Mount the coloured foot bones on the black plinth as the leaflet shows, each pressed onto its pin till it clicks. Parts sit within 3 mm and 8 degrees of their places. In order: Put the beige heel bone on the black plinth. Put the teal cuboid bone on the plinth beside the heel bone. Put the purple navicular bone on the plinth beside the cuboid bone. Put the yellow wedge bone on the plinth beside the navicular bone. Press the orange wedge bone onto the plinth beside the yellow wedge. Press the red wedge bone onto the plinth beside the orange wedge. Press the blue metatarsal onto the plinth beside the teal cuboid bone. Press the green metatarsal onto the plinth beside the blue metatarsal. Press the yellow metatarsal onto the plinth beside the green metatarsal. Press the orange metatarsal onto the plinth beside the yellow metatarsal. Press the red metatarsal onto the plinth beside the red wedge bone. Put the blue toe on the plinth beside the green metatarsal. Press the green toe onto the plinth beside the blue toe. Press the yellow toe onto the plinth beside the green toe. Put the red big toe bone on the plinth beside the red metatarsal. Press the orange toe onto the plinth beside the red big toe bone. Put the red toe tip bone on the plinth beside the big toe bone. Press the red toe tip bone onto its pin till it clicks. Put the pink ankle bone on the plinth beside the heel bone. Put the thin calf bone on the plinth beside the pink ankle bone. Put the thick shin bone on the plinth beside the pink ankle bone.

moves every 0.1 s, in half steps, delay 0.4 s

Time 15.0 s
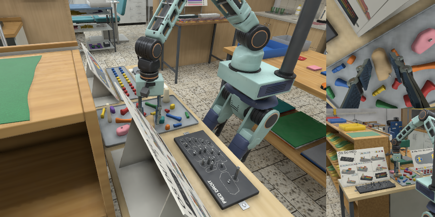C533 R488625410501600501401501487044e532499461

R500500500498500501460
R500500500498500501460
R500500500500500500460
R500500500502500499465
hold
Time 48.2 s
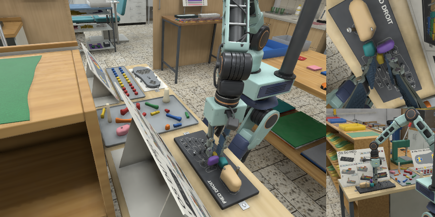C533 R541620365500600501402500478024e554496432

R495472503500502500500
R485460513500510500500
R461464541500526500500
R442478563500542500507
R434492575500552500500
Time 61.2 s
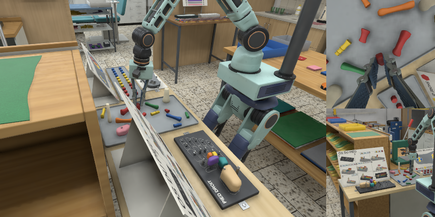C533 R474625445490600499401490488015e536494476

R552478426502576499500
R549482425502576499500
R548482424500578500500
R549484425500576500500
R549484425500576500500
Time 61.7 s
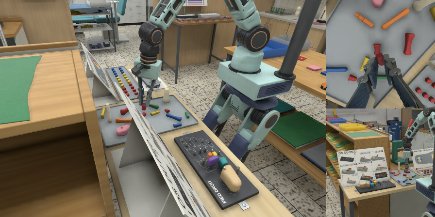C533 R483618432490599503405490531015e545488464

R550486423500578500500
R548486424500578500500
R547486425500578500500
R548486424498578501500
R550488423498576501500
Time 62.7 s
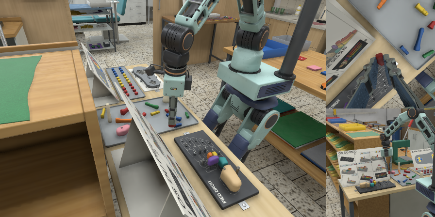C533 R510609391502599511520488597015e559490435

R552500433500568500500
R545506442500560500500
R533514458500542500500
R520516475498526501500
R509510488
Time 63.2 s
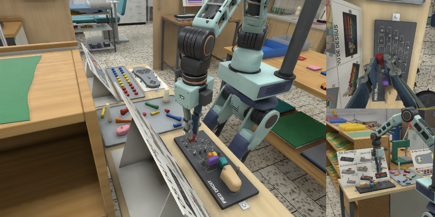C533 R524607370509599507579489560015e566494425

hold
R500500500500500500500
hold
R500502500
R501514502500502500500
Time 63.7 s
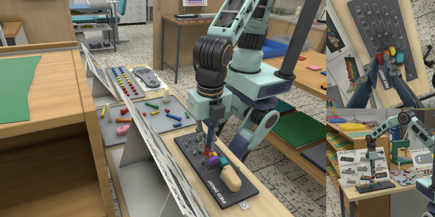C533 R532610360510599504595489529015e570497419

R499528503
R499528503
R500520500
R500516500
R500514500
R500508500
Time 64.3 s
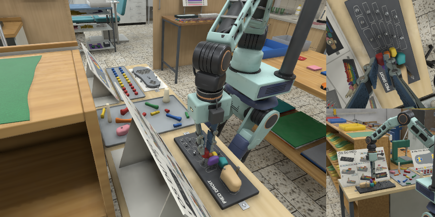C533 R532614361510599504595489528015e570498418

hold
hold
R500500500500500500510
R500500500500500500505
hold
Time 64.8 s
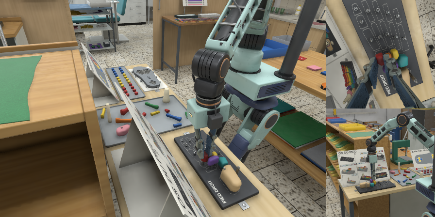C533 R532617361510599504595489528015e569499417

hold
R500498500
R500490500
R497482499
R501486502497500511500
R505496504493500520500
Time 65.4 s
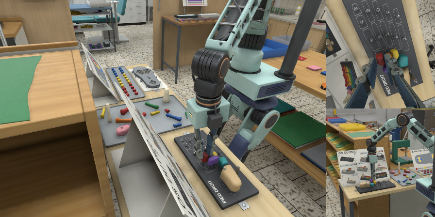C533 R532617361510599504595489528021e569499417

R506500503495500515500
R501500502
hold
R500500500500500500479
hold
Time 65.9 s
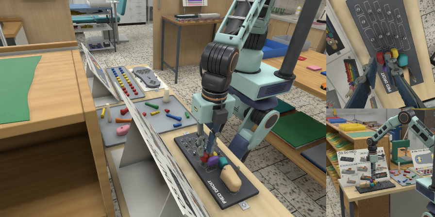C533 R532615361501600501596498529021e573495419

hold
hold
R501502502
R501510502
R500520500501500502500
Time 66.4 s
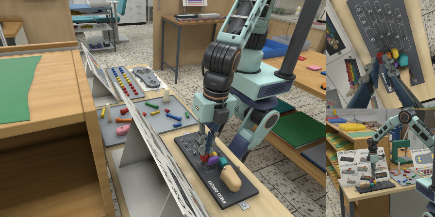C533 R532615361501600500596499528004e574495420

R500526500
R500528500
R499528498
hold
hold
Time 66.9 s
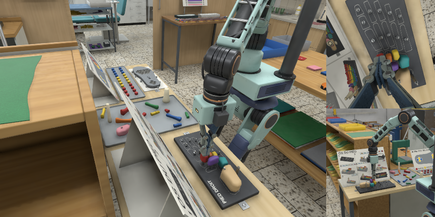C533 R532617362500600501596500528000e574495419

R499510498502500499500
R498490504502498499500
R488478535500490500500
R479472572500478500530
R473484594500468500500
R473500601500464500500
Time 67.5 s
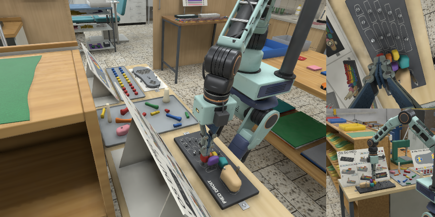C533 R532617362500600501596500528000e574496419

R472510604502462499500
R472512604502462499500
R472514604502462499500
R472516604500464500500
R472518604500466500500
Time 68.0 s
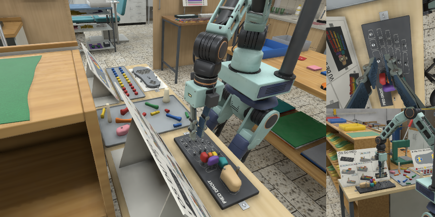C533 R527613380500600500587500548025e572487431

R471520602502470499500
R473522594502474499500
R476522578502480499500
R483522556501488502500
R490520531501494502500
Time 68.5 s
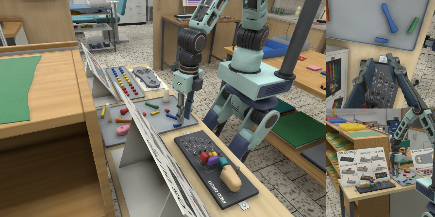C533 R520617408500600500566500575030e567482444

R496512514
hold
hold
hold
R501514497
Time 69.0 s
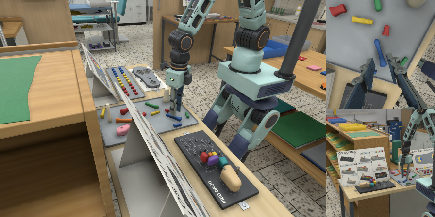C533 R515623427501600500553500585030e561482451

R501526497
R501526497
R500518500500498500500
R500510500
R500504500
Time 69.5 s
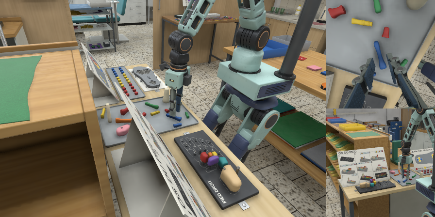C533 R515624427500600500553500585030e560483450

hold
R500500500500500500480
hold
hold
hold
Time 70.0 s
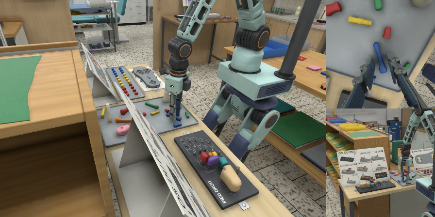C533 R515629427501600501552499585030e557485448

hold
hold
hold
hold
R507486489500504500500e510492506
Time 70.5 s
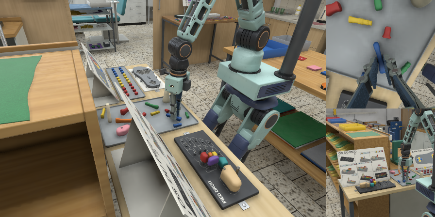C533 R515629427501600501552499585015e557485448

R516472472500508500500
R533466449500516500500
R547468422500526500500
R558470409502534499500
R561474405502536499500
R562476402500538500500
R563480404498538501500
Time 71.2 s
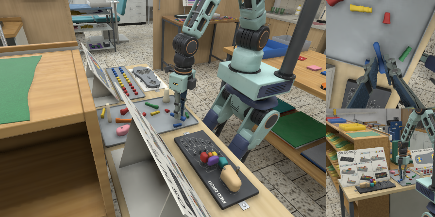C533 R520623418500600500560500580015e562483448

R563484401497536499500
R562490402499532498500
R557498407499528498500
R547506422498522501500
R533512444498514501500
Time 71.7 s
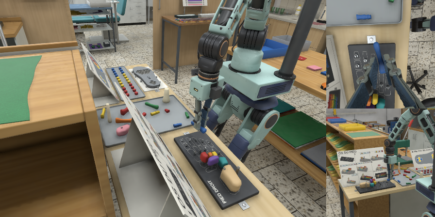C533 R536616392500600502583499555015e575482438

R518516467499508498500
R507510484
R502504496
R500500500498500501500
hold
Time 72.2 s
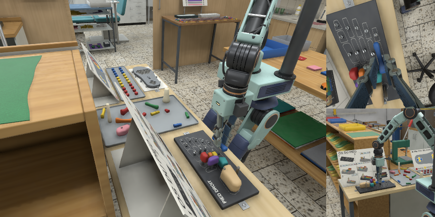C533 R548617372500600502593499537015e582487426

R500500500
R500502500
R501514502
R501526502
R500526500
R500518500
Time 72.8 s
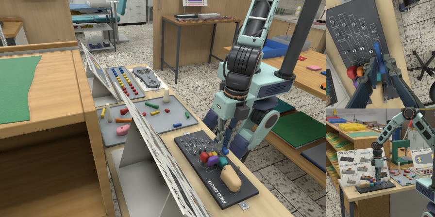C533 R549618371500600501593499536015e582488425

R500508500
hold
hold
R500500500500498500510
R500500500500498500505
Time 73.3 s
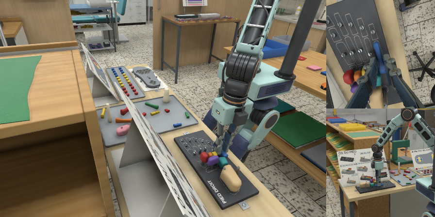C533 R549623371500600501593499536015e581490422

hold
hold
R500494500
R500482500
R496480509
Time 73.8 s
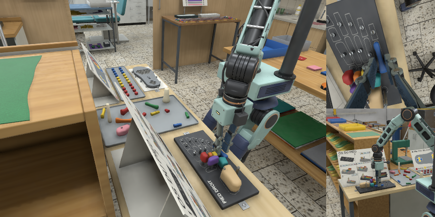C533 R549624371500600501593499537021e581490422

R488490523
R485500527
hold
R499500503
hold
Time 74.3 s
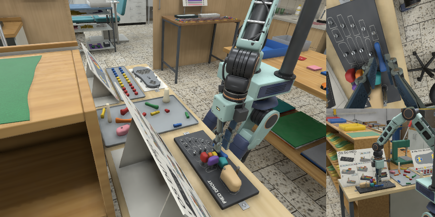C533 R548621372500600501593500537021e581489424

R500500500500500500479
hold
hold
hold
hold
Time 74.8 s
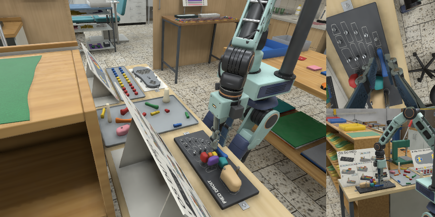C533 R547621375500600501593499537021e580488426

hold
R500506500
R501514502
R501522502
R500526500
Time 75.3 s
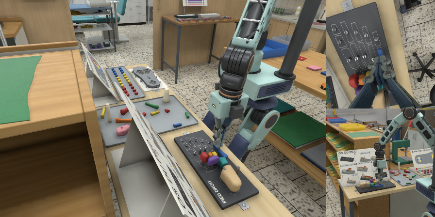C533 R547621375500600501593499537000e580488426

R500526500
R500526500
hold
hold
R500506500
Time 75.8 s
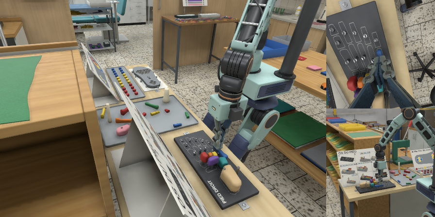C533 R547623375500600500593500537000e580489425

R494486506
R474470531503496501500
R450462561500492500525
R437474580500488500500
R431484585500486500500
R430490586502482499500
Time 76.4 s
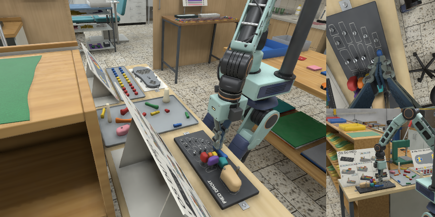C533 R546623376500600501593499537000e580488425

R430494586502480499500
R432498587500478500500
R431498588501478502500
R431500588501476502500
R431504585500474500500
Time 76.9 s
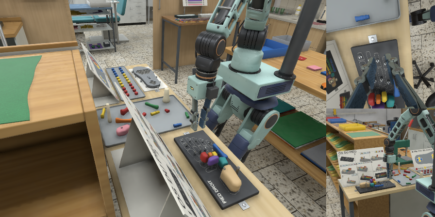C533 R530616396501600501588499548025e574482438

R432506587502474499500
R434506586503474501500
R432508587501476502500
R432512587501478502500
R439516579500482500500
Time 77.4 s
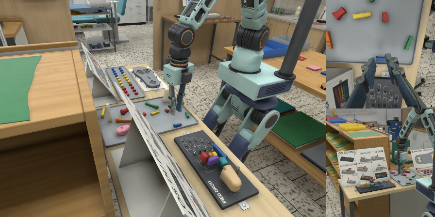C533 R512616420501600500575499566025e564481448

R447518568500486500500
R464518546501492502500
R479518528
R491512512
Re495502507
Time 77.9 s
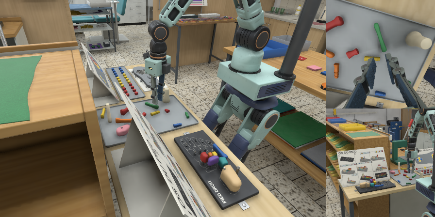C533 R494619443501600500559499580025e552485457

hold
hold
hold
hold
R500514500
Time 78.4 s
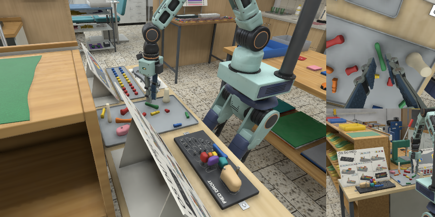C533 R489622450501600500556499583025e547487460

R502526499500498500500
R501528497
R500520500
R500510500
R500504500
